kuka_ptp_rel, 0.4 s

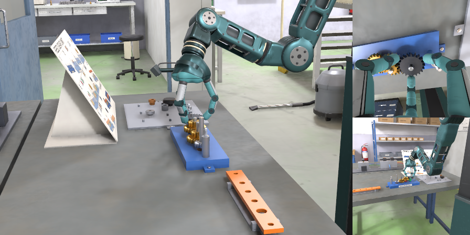R joints 17 16 102 30 -90 138, 496 -69 75, 0 0 -100, -84 -55 0, 54, tips 0 -35 152, 30 18 152, -31 18 152. Torso joints 779. Camera 1050 1047 429, -40 -87 -28, -91 42 -2

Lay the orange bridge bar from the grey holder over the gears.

PTP_REL {A1 -5.58, A2 0.52, A3 8.10, A4 -1.02, A5 -2.81, A6 5.12}
GRIP(61.7)
SET_thumb({thumb_x 0.0, thumb_y -5.0, thumb_z 0.5})
SET_index({index_x 3.4, index_y 1.8, index_z 0.1})
SET_middle({middle_x -3.3, middle_y 1.8, middle_z 0.1})
